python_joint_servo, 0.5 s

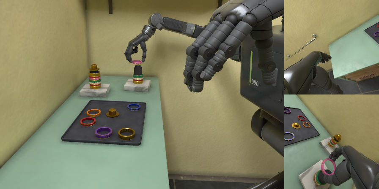R joints 92 96 -70 94 102 -67 -14, 434 -538 941, 1 4 -100, 98 20 1, 51, tips 15 13 125, 24 79 126, 7 79 126, -10 41 60, -21 40 54. L joints 10 116 35 122 106 -75 45, 395 300 1093, 0 0 -100, -100 0 0, 96, tips 15 12 123, 21 -106 124, 4 -106 125, -13 -107 122, -28 -104 102. Torso joints 186. Base. Camera 562 578 1179, -13 -92 -36, -99 13 2
right.servo_j([1.603, 1.678, -1.216, 1.641, 1.786, -1.163, -0.239])
right.gripper.move(0.051)
right.move_thumb(0.015, 0.013, 0.125)
right.move_index(0.024, 0.079, 0.126)
right.move_middle(0.007, 0.079, 0.126)
right.move_ring(-0.010, 0.041, 0.060)
right.move_little(-0.021, 0.040, 0.054)
left.servo_j([0.167, 2.032, 0.603, 2.124, 1.845, -1.309, 0.790])
left.gripper.move(0.096)
left.move_thumb(0.015, 0.012, 0.123)
left.move_index(0.021, -0.106, 0.124)
left.move_middle(0.004, -0.106, 0.125)
left.move_ring(-0.013, -0.107, 0.122)
left.move_little(-0.028, -0.104, 0.102)
torso.move(0.186)
base.move(0.000, 0.000, 0.000)

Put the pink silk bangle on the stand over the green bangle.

right.servo_j([1.705, 1.703, -1.327, 1.587, 1.812, -1.175, -0.326])
right.gripper.move(0.037)
right.move_thumb(0.015, 0.018, 0.124)
right.move_index(0.024, 0.077, 0.125)
right.move_middle(0.007, 0.075, 0.125)
right.move_little(-0.021, 0.040, 0.055)
left.servo_j([0.165, 2.032, 0.602, 2.124, 1.844, -1.308, 0.790])
